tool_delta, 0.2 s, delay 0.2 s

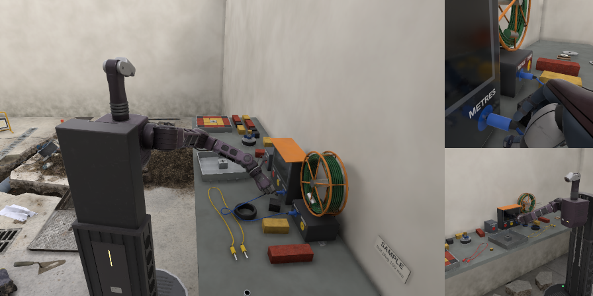R 278 730 1066, 65 76 -3, 12 -14 -98, 13, tips 11 22 105, 13 57 106, 6 37 55, -9 35 48, -18 34 44. Base. Camera 776, 2 43 90, 100 -4 0

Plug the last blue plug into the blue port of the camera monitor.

R497500498500500501498t502501500i500499500m500499507r500499506l500500505
